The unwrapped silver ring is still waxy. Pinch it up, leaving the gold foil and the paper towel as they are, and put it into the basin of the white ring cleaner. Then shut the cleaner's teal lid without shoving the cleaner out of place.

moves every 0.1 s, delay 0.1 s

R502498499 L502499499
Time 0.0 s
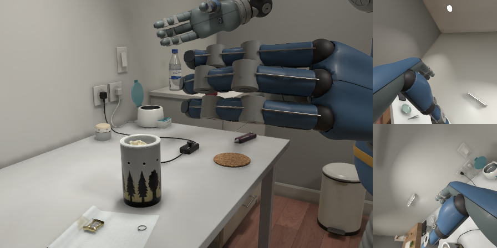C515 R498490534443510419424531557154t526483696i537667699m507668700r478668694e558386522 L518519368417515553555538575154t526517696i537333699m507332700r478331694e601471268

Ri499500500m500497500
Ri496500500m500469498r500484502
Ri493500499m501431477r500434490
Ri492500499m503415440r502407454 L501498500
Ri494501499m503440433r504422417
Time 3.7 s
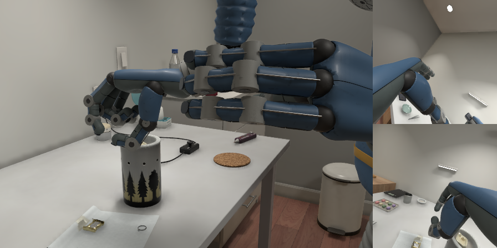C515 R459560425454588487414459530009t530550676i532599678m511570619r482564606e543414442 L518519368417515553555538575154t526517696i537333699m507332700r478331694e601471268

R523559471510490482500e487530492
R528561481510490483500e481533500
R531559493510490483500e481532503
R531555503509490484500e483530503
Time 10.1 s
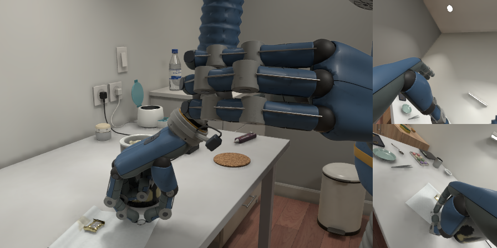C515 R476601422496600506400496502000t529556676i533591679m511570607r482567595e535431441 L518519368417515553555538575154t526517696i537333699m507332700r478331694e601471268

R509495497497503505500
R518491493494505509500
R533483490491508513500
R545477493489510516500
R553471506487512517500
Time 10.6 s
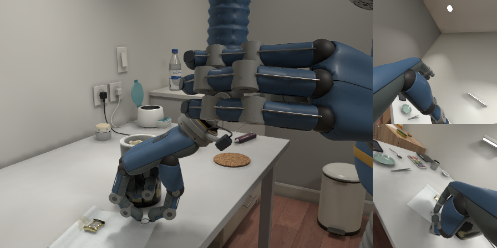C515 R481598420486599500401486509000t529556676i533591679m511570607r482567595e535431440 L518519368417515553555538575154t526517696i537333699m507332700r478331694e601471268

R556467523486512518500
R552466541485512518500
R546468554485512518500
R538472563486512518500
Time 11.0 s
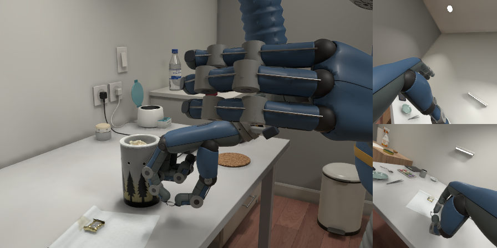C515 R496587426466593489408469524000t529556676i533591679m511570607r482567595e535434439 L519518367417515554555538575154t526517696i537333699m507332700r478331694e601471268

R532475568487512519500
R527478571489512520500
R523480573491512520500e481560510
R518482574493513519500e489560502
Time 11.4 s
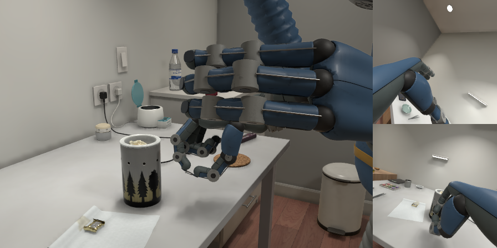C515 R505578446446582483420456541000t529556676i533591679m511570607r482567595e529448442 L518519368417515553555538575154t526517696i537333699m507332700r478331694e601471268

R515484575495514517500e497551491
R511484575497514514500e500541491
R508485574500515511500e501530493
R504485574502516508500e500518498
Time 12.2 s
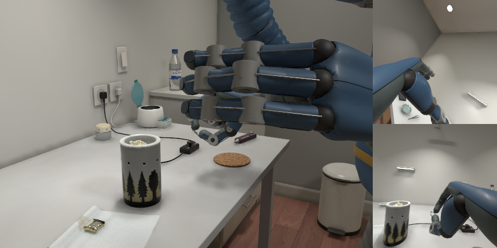C515 R508569492426567498446442562000t529556676i533591679m511570607r482567595e526466443 L518519368417515553555538575154t526517696i537333699m507332700r478331694e601471268

R493490576505517501500
R491490575505517501500
R490492575504517501500
R489493575503517501500
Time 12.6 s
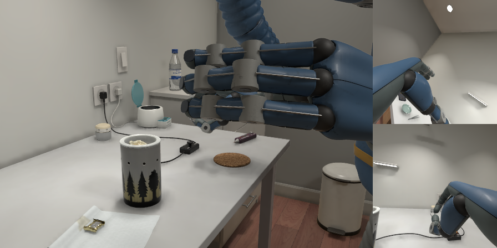C515 R506566516426566513457440567000t529556676i533591679m511570607r482567595e522464452 L518519368417515553555538575154t526517696i537333699m507332700r478331694e601471268

R487493575503516501500
R486494575502516501500
R484495575502515501500
R483496575501515501500e492483540
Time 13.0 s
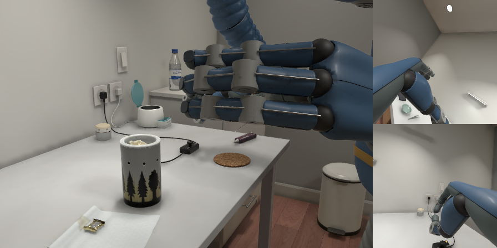C515 R501565540429565525469438572000t529556676i533591679m511570607r482567595e518460466 L518519368417515553555538575154t526517696i537333699m507332700r478331694e601471268

R481496574499514500500e494479540
R480497574497514498500
R478496574495514495500
R476497574492513492500
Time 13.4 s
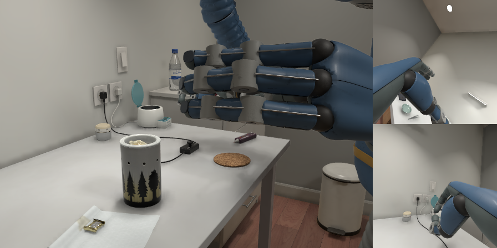C515 R495565564433566534479440577000t529556676i533591679m511570607r482567595e517454480 L518518368417515553555538575154t526517696i537333699m507332700r478331694e601471268

R475497574489513489500
R473497574486512487500e513443550
R472498574485512485500
R470499574483512484500
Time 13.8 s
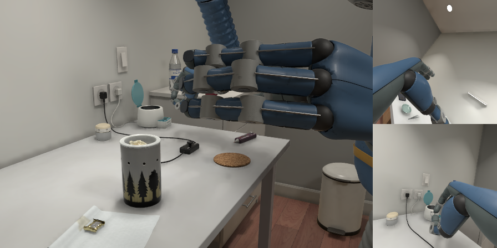C515 R487566587445577532484452586000t529556676i533591679m511570607r482567595e520437498 L518519368417515553555538575154t526517696i537333699m507332700r478331694e601471268

R469500573483513484500
R467501572483513484500
R467503569483512485500
R467504565484511486500
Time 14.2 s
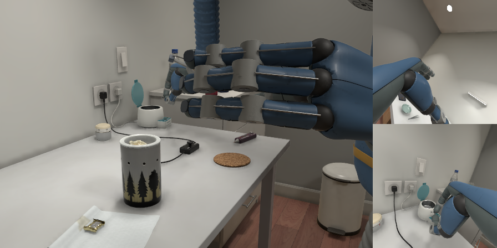C515 R478569610463590521489473596000t529556676i533591679m511570607r482567595e525427513 L518518368417515553555538575154t526517696i537333699m507332700r478331694e601471268

R468504560485511487500
R471505552487510489500
R475506543490509490500
R480507532492506492500
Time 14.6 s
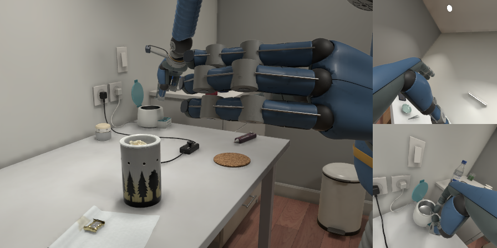C515 R469572628478597506498493600000t529556676i533591679m511570607r482567595e522439518 L518519368417515553555538575154t526517696i537333699m507332700r478331694e602471268

R486507524495504493500
R493504515497503496500
hold
hold
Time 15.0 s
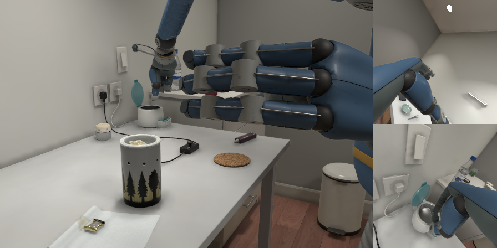C515 R465575635487599499503501600000t529556676i533591679m511570607r482567595e520451521 L518519368417515553555538575154t526517696i537333699m507332700r478331694e602471268

R501498500
hold
hold
hold
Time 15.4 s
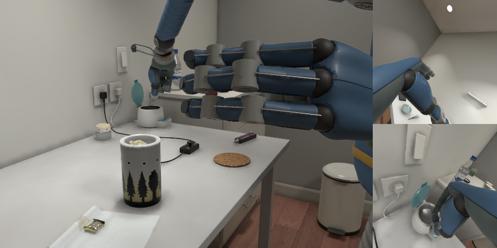C515 R465575635486599500503501600000t529556676i533591679m511570607r482567595e520451521 L518519368417515553555538575154t526517696i537333699m507332700r478331694e602471268

hold
R502496499
R503495497
hold
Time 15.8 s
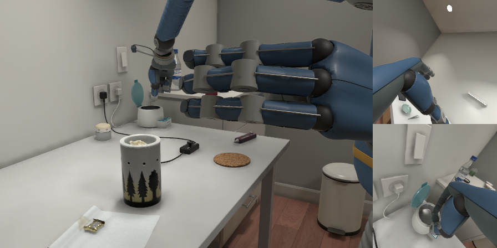C515 R465575635486599500503500600000t529556676i533591679m511570607r482567595e520451520 L518519368417515553555538575154t526517696i537333699m507332700r478331694e602471268

hold
hold
hold
R497503505
R493508510
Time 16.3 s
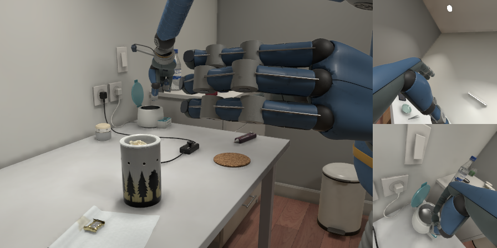C515 R465575635486599500503500600000t529556676i533591679m511570607r482567595e520451520 L518519368417515553555538575154t526517696i537333699m507332700r478331694e602471268

R489515514
R488519516
R490520513
R493518509
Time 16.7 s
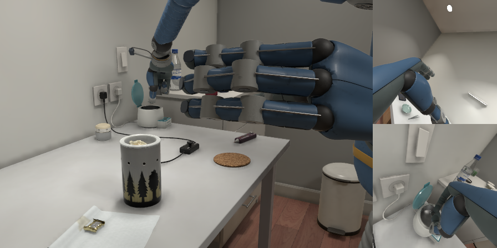C515 R461580639487599500504501600000t529556676i533591679m511570607r482567595e520460525 L518519368417515553555538575154t526517696i537333699m507332700r478331694e602471268

R497513505
R499509502t501502500
Rt500501500i500499500
R501501500t500499500i500501500
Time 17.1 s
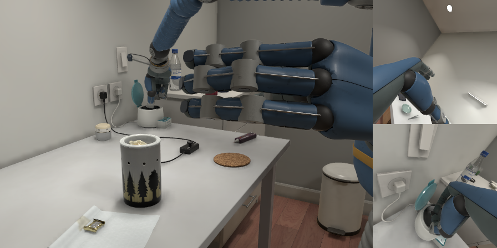C515 R460585641487599500503501600000t529556676i533591679m511570607r482567595e520465527 L518519368417515553555538575154t526517696i537333699m507332700r478331694e602471268

Rt500498500i500503500
Rt500496500i500504500
Rt500497500i499506500m500500503r500499505
Ri499504500m500499508r500498508
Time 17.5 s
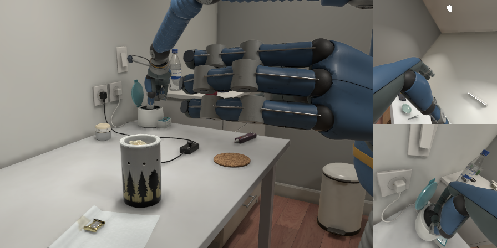C515 R460586641486599500503500600003t529553676i533594679m511570607r482567596e520465527 L518519368417515553555538575154t526517696i537333699m507332700r478331694e602471268

Rm500500509r500498508
R502496499m500500504r500499505
R502491499502498500500t500501500m500500504
R501484498503496501500m500500503
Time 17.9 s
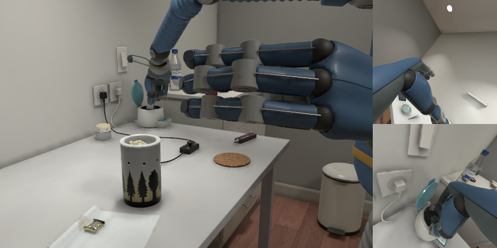C515 R460586641486599500503500600006t529552676i532598679m511570616r482564605e520465527 L518519368417515553555538575154t526517696i537333699m507332700r478331694e602471268

R501474497507491502500r500500501
R501464496511486503500m500501502
R502456495515482503500r500500501
R502451494516481502500
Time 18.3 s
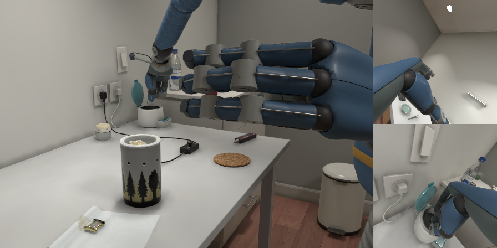C515 R459579641484598507493492599005t529553676i532598679m511570619r482564606e521453524 L518519368417515553555538575154t526517696i537333699m507332700r478331694e602471268

R502450494517481501500
R502451494516481501500
R502457495515482500500
R502466496513484500500
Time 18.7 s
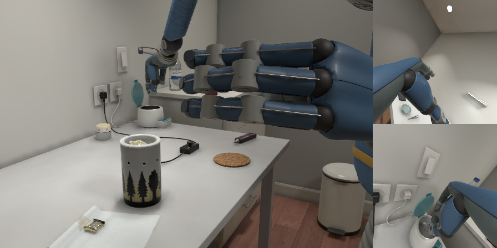C515 R459563640479595522473473592005t529553676i532598679m511570620r482564606e526435526 L518519368417515553555538575154t526517696i537333699m507332700r478331694e602471268

R501478497509489500500
hold
hold
hold
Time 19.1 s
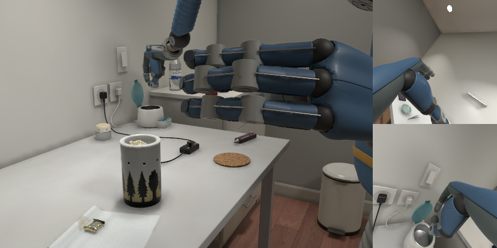C515 R459557640476593529462464585005t529553676i532598679m511570620r482564606e528431527 L518519368417515553555538575154t526517696i537333699m507332700r478331694e602471268

hold
hold
hold
hold
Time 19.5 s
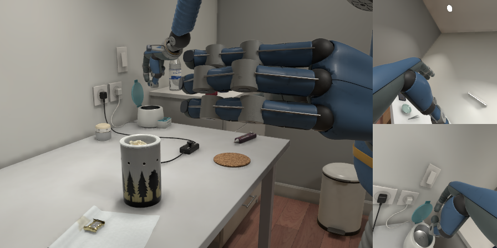C515 R459557640476593528462464585005t529553676i532598679m511570620r482564606e528430527 L518519368417515553555538575154t526517696i537333699m507332700r478331694e602471268

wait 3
Rt506502501i499505502m500500502
Rt539520501i496538512m498504527r500499511
Rt567546489i503586505m495543570r497513552
Rt568570468i510606483m493625568r492579583
R503497500t535580449i516584466m499656520r488648548
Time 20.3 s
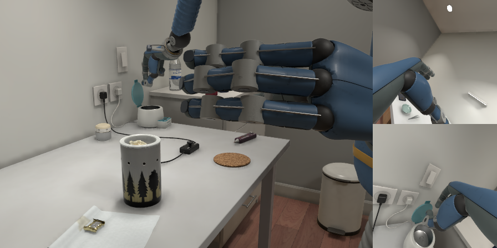C515 R459557640476593528462464585018t585583674i531663691m508592676r481567643e528430528 L518519368417515553555538575154t526517696i537333699m507332700r478331694e602471268

Rt498569449i512537478m502625469r491643497
R503497499t486540468i507515487r497581469
Rt492515486i502500499m501516485r500522483
Rt499501500i499475514m500487509r501498501
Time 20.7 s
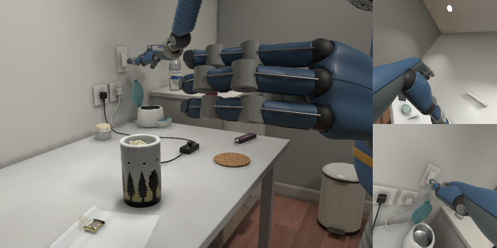C515 R459557640476593529462464585045t599662618i546724660m508743665r470722664e528430528 L518518368417515553555538575154t526517696i537333699m507332700r478331694e602471268

Rt504495504i496438520m500447526r503469516
Rt504492509i496425507m500417517r505434517
Rt507492506i498444494m501426500r505419501
Ri499471492m501450488r503441488
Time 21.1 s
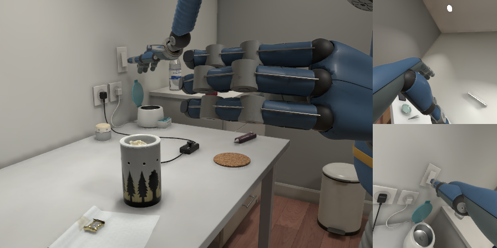C515 R459557640476593528462464585000t603657623i542650676m508671689r474670682e528430528 L518519368417515553555538575154t526517696i537333699m507332700r478331694e602471268

Ri500488496m500476492r501471488
Rt500498502i500493496
Ri500496497
R500497499501497502500
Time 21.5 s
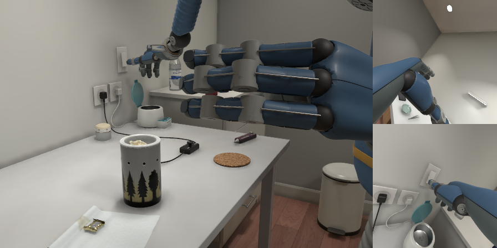C515 R459557640476593528462464585000t606653626i541631668m508636678r476626669e528430528 L518519368417515553555538575154t526517696i537333699m507332700r478331694e602471268

R498497498503492505500
R494497497506486508500e514500535
R490497496507483511500
R485498495508481512500
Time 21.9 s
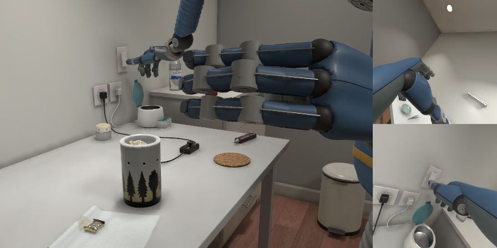C515 R458556640469590530456458580000t606652627i541630668m508636678r476626669e532429535 L518519368417515554555538575154t526517696i537333699m507332700r478331694e602471268

R483500495509481513500
R480502496510481513500
R480505498511481513500
R480510501511481513500
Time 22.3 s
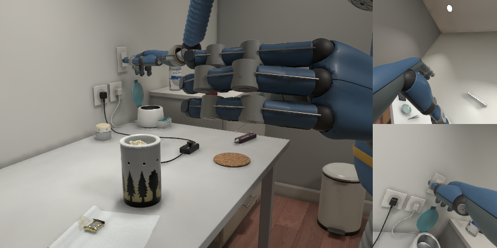C515 R451557639452582532447444564000t606652627i541630668m508636678r476626669e535435547 L518519368417515553555538575154t526517696i537333699m507332700r478331694e602471268

R482515504512482513500
R484521506513483513500e507569535
R487525507514484513500e513576539
R491526508514485513500e520577540
